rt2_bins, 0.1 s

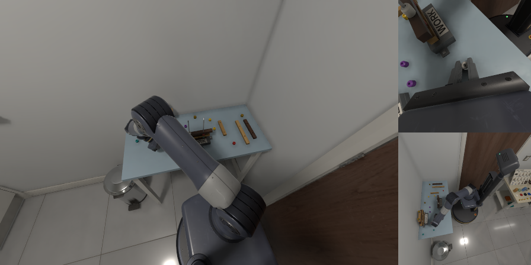R 465 185 19, -25 -66 -71, -94 35 1, 16. Base. Head -14 53. Camera 14 137 719, 59 -15 -79, -25 -97 0

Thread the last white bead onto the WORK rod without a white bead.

0 127 126 138 128 128 117 254 128 128 128 128 128
